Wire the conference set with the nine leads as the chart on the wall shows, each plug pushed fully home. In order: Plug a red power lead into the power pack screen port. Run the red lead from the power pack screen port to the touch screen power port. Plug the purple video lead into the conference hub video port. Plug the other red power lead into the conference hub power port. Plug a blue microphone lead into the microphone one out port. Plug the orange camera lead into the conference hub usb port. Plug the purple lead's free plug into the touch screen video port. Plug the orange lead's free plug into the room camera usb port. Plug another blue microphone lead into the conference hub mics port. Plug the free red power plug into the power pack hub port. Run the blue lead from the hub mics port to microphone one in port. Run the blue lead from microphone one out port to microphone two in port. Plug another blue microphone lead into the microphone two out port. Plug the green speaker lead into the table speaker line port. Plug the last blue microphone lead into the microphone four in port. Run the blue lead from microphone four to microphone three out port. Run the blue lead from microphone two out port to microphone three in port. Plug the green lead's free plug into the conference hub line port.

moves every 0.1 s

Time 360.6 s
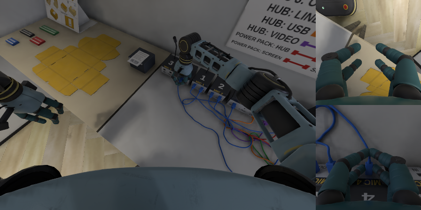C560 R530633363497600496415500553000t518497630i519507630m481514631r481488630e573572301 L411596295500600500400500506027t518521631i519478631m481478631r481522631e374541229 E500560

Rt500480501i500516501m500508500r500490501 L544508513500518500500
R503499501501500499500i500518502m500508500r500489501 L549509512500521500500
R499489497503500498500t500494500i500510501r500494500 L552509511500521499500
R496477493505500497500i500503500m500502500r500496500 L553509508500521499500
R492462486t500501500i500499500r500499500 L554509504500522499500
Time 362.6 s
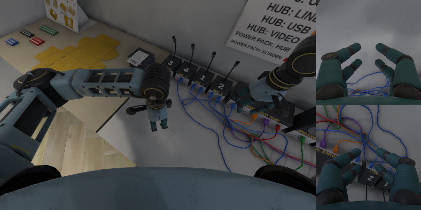C560 R581598302499600502400499507027t518479631i519522631m481522631r481478631e626546240 L500613297499600499478500598027t518521631i519478631m481478631r481522631e425569301 E500560

R537491465499493499500 L533506502501509499500
R527493474 L524504501
R516496485 L513502501
hold
R502499497499500500500 L500500500500500499500
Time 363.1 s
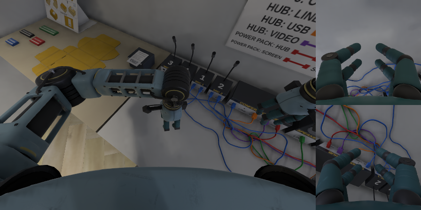C560 R592595292500600502400500500027t518479631i519522631m481522631r481478631e624537222 L510615298499600500486500599027t518521631i519478631m481478631r481522631e435569303 E500560

hold
R499499499
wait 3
L498500499
hold
hold
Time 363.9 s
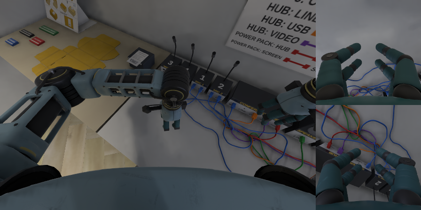C560 R592595292500600501400500500027t518479631i519522631m481522631r481478631e624537222 L510615298500600500486500599027t518521631i519478631m481478631r481522631e434569303 E500560

hold
hold
B500499495
B499496486
B498493476
B497490467
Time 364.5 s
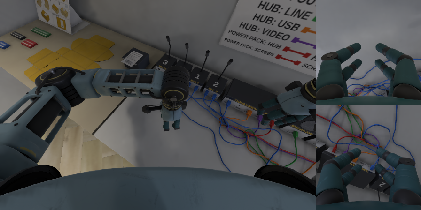C560 R593595292500600501400500500027t518479631i519522631m481522631r481478631e624537223 L510615298500600500486500599027t518521631i519478631m481478631r481522631e433569302 E500560

B496488457
B495486448
B494484441
B493482434
B493480428
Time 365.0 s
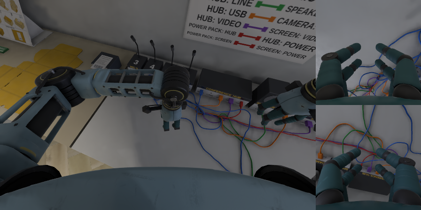C560 R592595292500600501400500500027t518479631i519522631m481522631r481478631e623537225 L510615298500600500486500599027t518521631i519478631m481478631r481522631e431569301 E500560

B492479423
B492478420
B492478418
B492477417
B491477417
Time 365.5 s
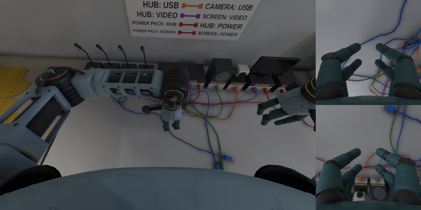C560 R592595292500600501400500500027t518479631i519522631m481522631r481478631e622537226 L510615298500600500486500599027t518521631i519478631m481478631r481522631e430569301 E500560

B491477418
B492479420
B492480424
B493481430
B494482436
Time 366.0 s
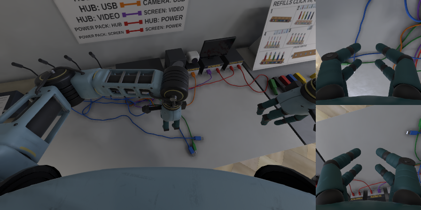C560 R592595292500600501400500500027t518479631i519522631m481522631r481478631e623537225 L510615298500600500486500599027t518521631i519478631m481478631r481522631e431569301 E500560

B495484443
B495486451
B496489460
B497492470
B498494479
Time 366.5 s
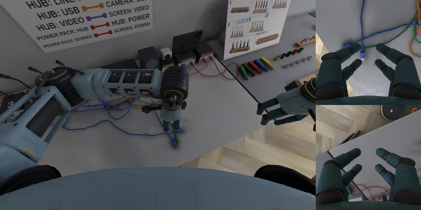C560 R592595292500600501400500500027t518479631i519522631m481522631r481478631e623537223 L509615298499600500486500599027t518521631i519478631m481478631r481522631e433569303 E500560

B499497489
hold
hold
hold
hold
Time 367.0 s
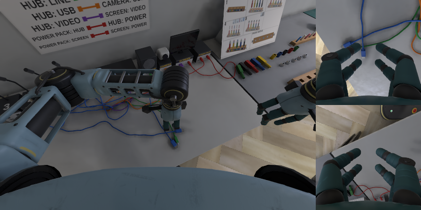C560 R592595292500600501400500500027t518479631i519522631m481522631r481478631e624537222 L510615298500600500486500599027t518521631i519478631m481478631r481522631e434569303 E500560

hold
L507511496500499500500
L515522493500498499500
L521531490500497499500
L522531490
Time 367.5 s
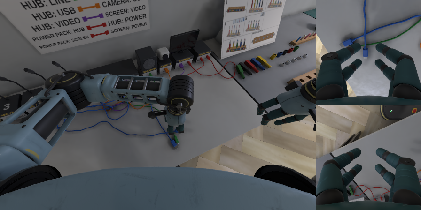C560 R592595292500600501400500500027t518479631i519522631m481522631r481478631e624537222 L515623296500600499484500599027t518521631i519478631m481478631r481522631e438572302 E500560

L515522493
L507511496
hold
hold
L499500499
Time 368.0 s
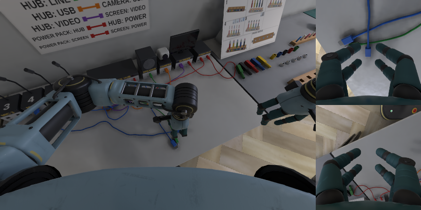C560 R592595292500600501400500500027t518479631i519522631m481522631r481478631e624537222 L518627295500600500483500599027t518521631i519478631m481478631r481522631e442574301 E500560

L499502499
L500511499
L500521499
L499529499
L499530499
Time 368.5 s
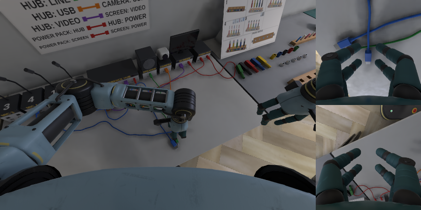C560 R592595292500600501400500500027t518479631i519522631m481522631r481478631e624537222 L518634295500600500483500599027t518521631i519478631m481478631r481522631e442577300 E500560

L499523499501500500500
L499514499t500495500i500504500m500505500r500495500
L499507499
L499502499500500500500t500495500i500504500m500505500r500495500
Lt500495500i500504500m500505500r500495500
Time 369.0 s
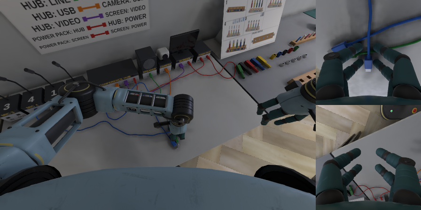C560 R592595292500600501400500500027t518479631i519522631m481522631r481478631e624537222 L518639295500600500483500599017t518516631i519482631m481483631r481517631e442579299 E500560

Lt500495500i500504500m500505500r500495500
Lt500495500i500504500m500505500r500495500
Lt500495500i500504500m500501500r500500501
Lt500495500i500504500m500500499r500501500
Lt500495500i500504500
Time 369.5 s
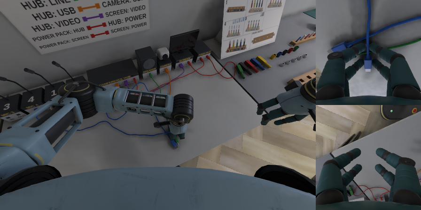C560 R592595292500600501400500500027t518479631i519522631m481522631r481478631e624537222 L518639295500600500483500599004t518508631i519488631m481484631r481514631e442579299 E500560

Lt500495500i500504500r500501500
Lt500495500i500505500
Lt500494500m500499501
Lt500494499i500506499m500499500
Lt500491496i500513495m500511497r500488496
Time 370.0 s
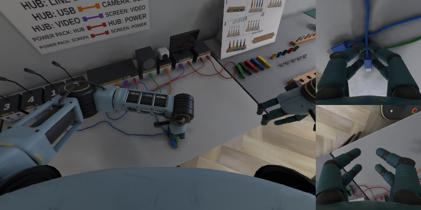C560 R592595292500600501400500500027t518479631i519522631m481522631r481478631e624537222 L518639295499600500483500599001t518506633i519488632m481483631r481515631e442579299 E500560

Lt500478486i500532480m500530484r500469483
Lt500468476i500545463m500543469r500457468
Lt500466473i500547458m500544464r500456463
Li500546459
Lt500469476i500543461
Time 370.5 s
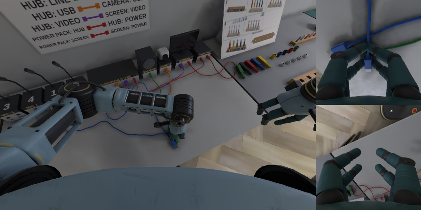C560 R592595292500600501400500500027t518479631i519522631m481522631r481478631e624537222 L518639295500600500483500599000t518503630i519492631m481487630r481512630e442579299 E500560

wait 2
L500499499
L500496499
L500491499
L499485499
L499480499
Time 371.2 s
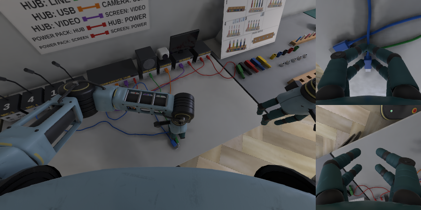C560 R592595292500600501400500500027t518479631i519522631m481522631r481478631e624537222 L518637295500600500483500599000t518503630i519492630m481487630r481512630e442578299 E500560

L499477499
L499479499
L499483499
L499490499
hold
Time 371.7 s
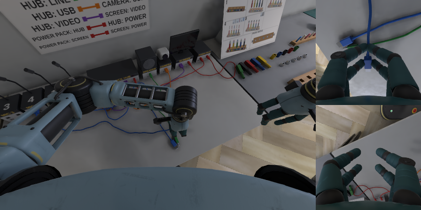C560 R592595292500600501400500500027t518479631i519522631m481522631r481478631e624537222 L518629295500600500483500599000t518503630i519492630m481487630r481512630e442575301 E500560

hold
hold
L497489500500497500500
L491479501500493500500
L475472502500488500500
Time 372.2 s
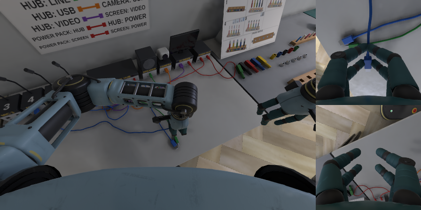C560 R592595292500600501400500500027t518479631i519522631m481522631r481478631e624537222 L517624295500600500479500598000t518503630i519492630m481487630r481512630e441574301 E500560

L457473502500484500500
L438481502500481500500
L425489502500478500500
L419496503500477501500
L416500503499477501500
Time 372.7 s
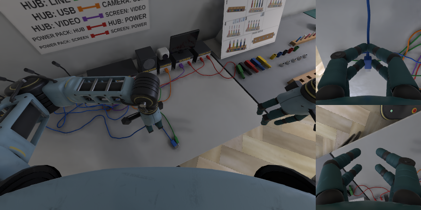C560 R592595292500600501400500500027t518479631i519522631m481522631r481478631e624537222 L489618296501600501451500587000t518502630i519492630m481487630r481512630e416572297 E500560

L416501504499477501500
L416502505499477501500
L416502506500476501500
L415503507500476501500t502470476m500543465
L415503506500477501500
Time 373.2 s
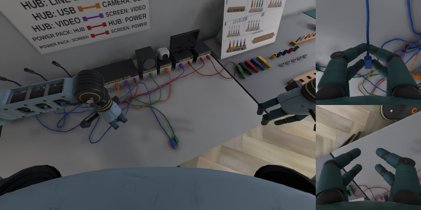C560 R592595292500600501400500500027t518479631i519522631m481522631r481478631e624537222 L454619300501600501424501565000t516502630i519492631m481487630r481512630e384565274 E500560

L415502503499477502500
L417501496499478502500
L418501489500477501500
L418502485500477501500
L418502482500477501500
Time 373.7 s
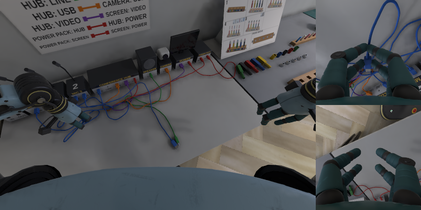C560 R592595292500600501400500500027t518479631i519522631m481522631r481478631e624537222 L418620297501600500407501536000t517502630i519493630m481487630r481512630e372549242 E500560

L418502483500477501500e505469443
L418502484500477501500e508476452
L418501486500477501500e508483460
L418501487500477501500e508487473
L418502488500477501500e505494484
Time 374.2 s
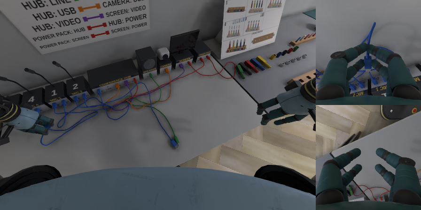C560 R592595292500600501400500500027t518479631i519522631m481522631r481478631e625536223 L383621291501600500400501502000t517502630i519492630m481487630r481512630e374538222 E500560

L418504492500477501500
L419509499500477501500
L422516508500477501500
L432522517500479501500t503470477
L445525523500482502500
